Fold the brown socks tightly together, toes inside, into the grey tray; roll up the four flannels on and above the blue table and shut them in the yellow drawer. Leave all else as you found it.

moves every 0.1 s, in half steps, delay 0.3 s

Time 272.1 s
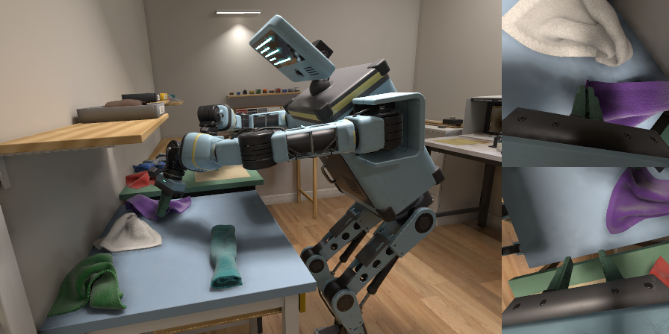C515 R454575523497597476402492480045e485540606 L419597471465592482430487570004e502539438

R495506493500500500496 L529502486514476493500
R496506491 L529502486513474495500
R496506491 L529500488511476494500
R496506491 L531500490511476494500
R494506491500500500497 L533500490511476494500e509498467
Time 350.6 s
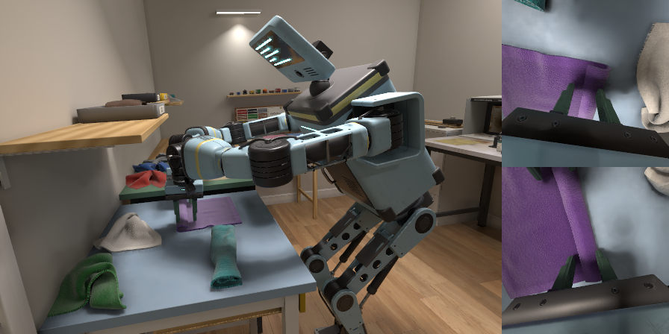C515 R431597497501597477402496480039e477546571 L442598463495599509402497480040e507541414

R486500497502500492500 L484502497502500490500
R491502496502500492500 L486502497502500492500
R494512499501500494500 L494510499501500496500
R498518500 L498516500500500498500
R502518500 L500518500
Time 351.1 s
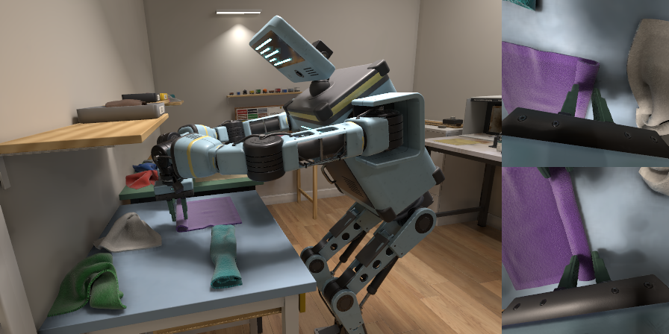C515 R428597496510597479402506480026e477544563 L437597462504599511402506480025e505541422

R502512500 L500514502
L502508500500500500497
R500502500
L500500500500500500490
hold
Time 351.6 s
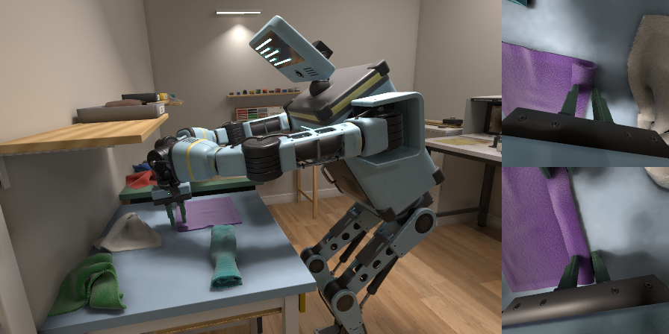C515 R428600496513597480402508480026e477546560 L437601462506599512402508480025e504542425

L500502500500500500509
hold
hold
hold
hold
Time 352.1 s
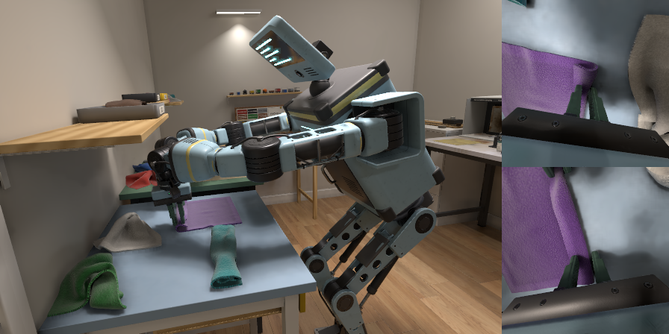C515 R428600496513597479402508480026e477546560 L437601462506599512402508480019e504542425

R500502500
R500504500 L500502500
hold
R500504500
L500502500
R500502500500500500493 L500502500500500500494
R502502500 L502502500
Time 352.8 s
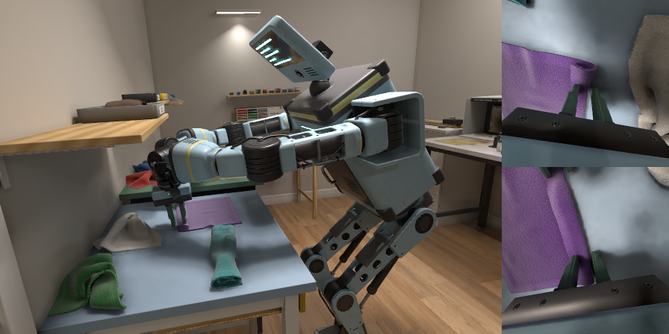C515 R428601496513597479402508480026e477546560 L437601462506599512402509480024e504542424

R504502501500500500491 L504502501500500500491
R504502501 L504502501500500500491
R504502501500500500494 L504502501500500500497
R504502501500500500494 L504504501
R504502501 L504502501
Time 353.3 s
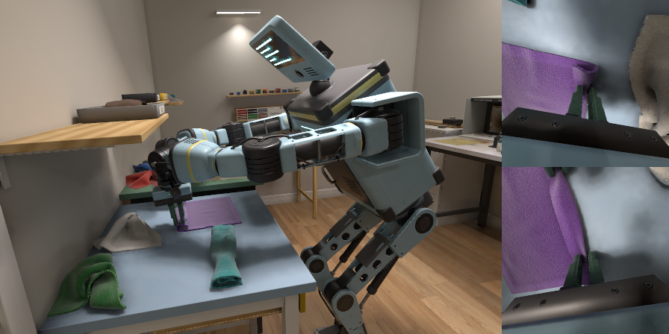C515 R428601496513597479402508480013e477546560 L437601462506599512402509480010e504543424

R504502501 L504502501
L504502499
R502502500
hold
hold
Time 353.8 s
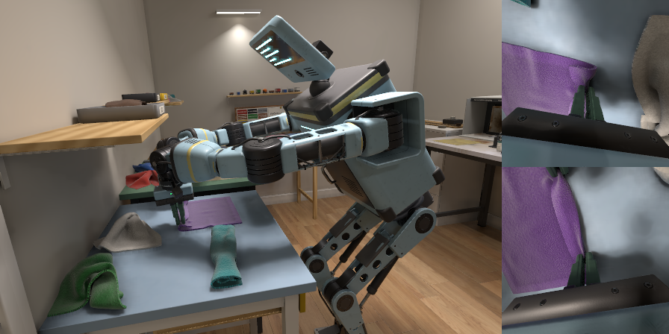C515 R429601496513597479402508479005e477546562 L438601462506599512402508480006e505543423

hold
hold
R500498500500500502500 L500498500499500504500
R502492500500500508500 L502492500498500508500
R505484503499500516500 L504486499495500513500
R509480504496500520500 L506484499494500519500
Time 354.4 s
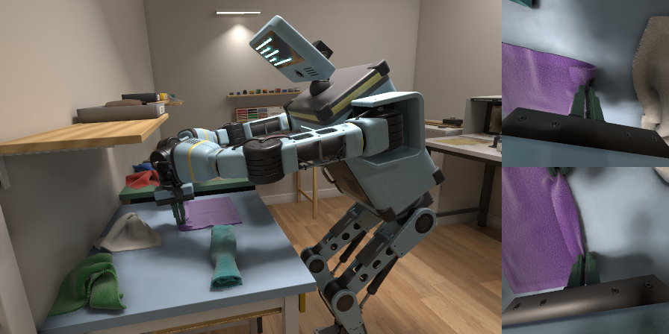C515 R429601496512597479402508479005e477547563 L438601462505599512402507480006e505543421

R509484504495500524500 L508484502495500524500
R510490502495500525500 L510488502495500525500
R512492502495500525500 L512492500495500525500
R512494502495500525500 L512494502495500525500
R512496502495500525500 L512498502495500525500
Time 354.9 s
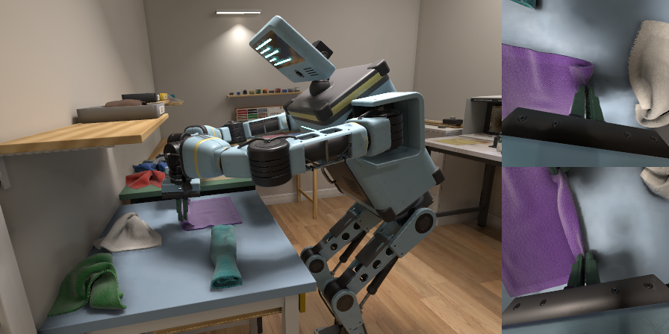C515 R432597497493597476403488480005e477547575 L440597462486599507403488480005e509542411

R512500502495500525500 L512500502495500525500e516496471
R512502502495500525500 L514502503494500527500
R512502502495500525500 L512500502495500525500
R512504502494500527500 L512504502495500525500
R512506502494500527500 L512506502495500525500
